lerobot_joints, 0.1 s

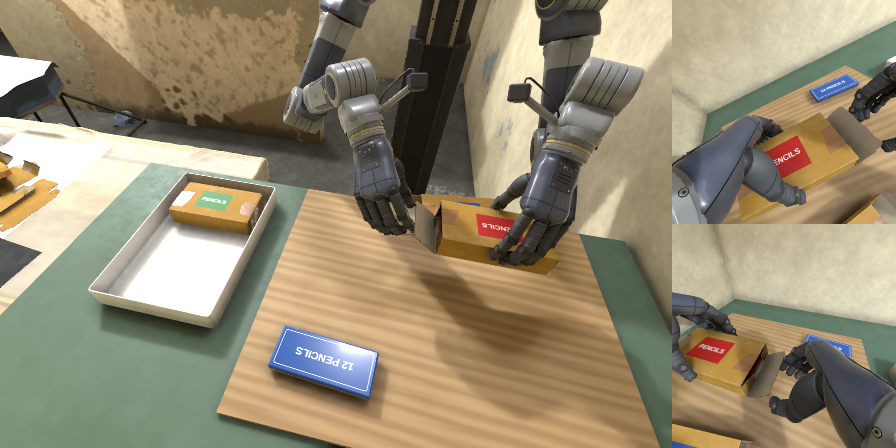R joints 35 30 -55 107 33 -73 44, 502 -35 145, 0 57 -82, 100 0 0, 42, tips 15 19 124, 21 75 126, 4 75 125, -12 76 122, -27 78 109. L joints 21 33 -32 105 23 -93 27, 517 108 153, -4 -28 -96, -100 3 3, 86, tips 15 4 124, 21 -97 125, 4 -97 125, -13 -97 121, -28 -96 106. Torso joints 579. Base. Camera 919 -87 547, -67 -12 -74, -20 98 3
{"right_j1.pos": 35.3, "right_j2.pos": 29.8, "right_j3.pos": -55.1, "right_j4.pos": 107.5, "right_j5.pos": 32.8, "right_j6.pos": -73.0, "right_j7.pos": 44.4, "right_grip.pos": 43, "right_thumb_x.pos": 14.7, "right_thumb_y.pos": 18.6, "right_thumb_z.pos": 124.1, "right_index_x.pos": 20.5, "right_index_y.pos": 75.4, "right_index_z.pos": 125.6, "right_middle_x.pos": 4.0, "right_middle_y.pos": 74.9, "right_middle_z.pos": 125.4, "right_ring_x.pos": -12.3, "right_ring_y.pos": 76.3, "right_ring_z.pos": 121.6, "right_little_x.pos": -27.4, "right_little_y.pos": 78.1, "right_little_z.pos": 109.4, "left_j1.pos": 20.6, "left_j2.pos": 33.2, "left_j3.pos": -31.9, "left_j4.pos": 104.9, "left_j5.pos": 23.2, "left_j6.pos": -93.2, "left_j7.pos": 26.8, "left_grip.pos": 89, "left_thumb_x.pos": 15.0, "left_thumb_y.pos": 3.7, "left_thumb_z.pos": 124.4, "left_index_x.pos": 20.7, "left_index_y.pos": -96.8, "left_index_z.pos": 125.2, "left_middle_x.pos": 3.8, "left_middle_y.pos": -97.5, "left_middle_z.pos": 125.4, "left_ring_x.pos": -12.8, "left_ring_y.pos": -96.6, "left_ring_z.pos": 121.1, "left_little_x.pos": -28.0, "left_little_y.pos": -96.4, "left_little_z.pos": 106.3, "t1.pos": 579.0, "forward.pos": 0.0, "left.pos": 0.0, "turn_left.pos": 0.0}

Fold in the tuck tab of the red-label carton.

{"right_j1.pos": 30.5, "right_j2.pos": 34.6, "right_j3.pos": -54.7, "right_j4.pos": 107.8, "right_j5.pos": 30.6, "right_j6.pos": -77.1, "right_j7.pos": 49.5, "right_grip.pos": 43, "right_thumb_x.pos": 14.5, "right_thumb_y.pos": 18.2, "right_thumb_z.pos": 124.7, "right_index_x.pos": 20.5, "right_index_y.pos": 74.9, "right_index_z.pos": 126.0, "right_middle_x.pos": 4.0, "right_middle_y.pos": 75.1, "right_middle_z.pos": 125.4, "right_ring_x.pos": -12.3, "right_ring_y.pos": 76.4, "right_ring_z.pos": 121.6, "right_little_x.pos": -27.4, "right_little_y.pos": 77.9, "right_little_z.pos": 109.4, "left_j1.pos": 20.6, "left_j2.pos": 33.3, "left_j3.pos": -31.9, "left_j4.pos": 105.0, "left_j5.pos": 23.2, "left_j6.pos": -93.3, "left_j7.pos": 26.8, "left_grip.pos": 74, "left_thumb_x.pos": 14.3, "left_thumb_y.pos": -15.2, "left_thumb_z.pos": 126.0, "left_index_x.pos": 20.7, "left_index_y.pos": -86.5, "left_index_z.pos": 126.2, "left_middle_x.pos": 4.0, "left_middle_y.pos": -94.3, "left_middle_z.pos": 125.5, "left_ring_x.pos": -12.5, "left_ring_y.pos": -94.6, "left_ring_z.pos": 121.5, "left_little_x.pos": -28.3, "left_little_y.pos": -94.3, "left_little_z.pos": 107.2, "t1.pos": 579.0, "forward.pos": 0.0, "left.pos": 0.0, "turn_left.pos": 0.0}
